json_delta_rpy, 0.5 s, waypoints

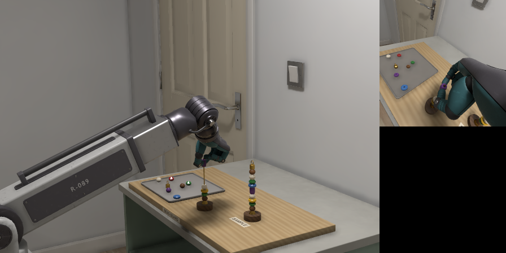R 646 118 149, -14 31 -94, 91 42 0, 0, tips 18 35 104, 19 59 105, 7 33 77, -8 30 70, -17 31 62. Base. Camera -90 -1268 615, 44 87 -22, 89 -45 -3

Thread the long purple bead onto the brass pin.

{"arm": {"position": {"x": -0.1, "y": -0.3, "z": -51.1}, "rotation": {"roll": 0.0, "pitch": 0.0, "yaw": -0.5}, "thumb": {"thumb_x": -0.1, "thumb_y": 1.5, "thumb_z": -1.5}, "index": {"index_x": 0.6, "index_y": -4.0, "index_z": -1.8}, "middle": {"middle_x": -0.1, "middle_y": 0.2, "middle_z": 0.4}, "ring": {"ring_x": -0.2, "ring_y": 0.0, "ring_z": -1.3}, "little": {"little_x": 0.8, "little_y": 0.1, "little_z": 0.4}}, "base": {"forward": -0.1, "left": 0.0, "turn_left": 0.0}}
